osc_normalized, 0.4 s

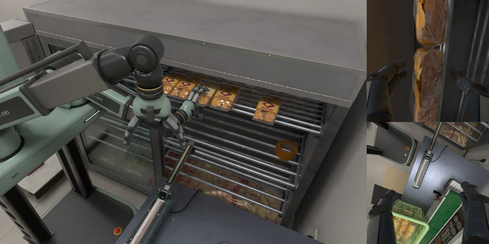R 581 -23 444, 0 0 -100, 88 47 0, 126, tips 0 -75 146, 12 74 147, -12 74 147. L 517 453 273, 15 99 0, 0 0 -100, 83, tips 0 51 145, 12 -50 147, -12 -50 147. Camera 865 -420 899, -35 69 -63, 89 45 0

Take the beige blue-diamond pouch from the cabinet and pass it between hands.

[0.002, 0.002, 0.001, 0.000, 0.000, 0.000, -1.00, 0.000, 0.000, 0.000, 0.000, 0.000, 0.000, 0.000, 0.000, 0.000, -0.003, 0.002, -0.003, 0.000, 0.000, 0.000, 0.06, 0.000, -0.082, 0.000, 0.000, 0.079, 0.000, 0.000, 0.079, 0.000]
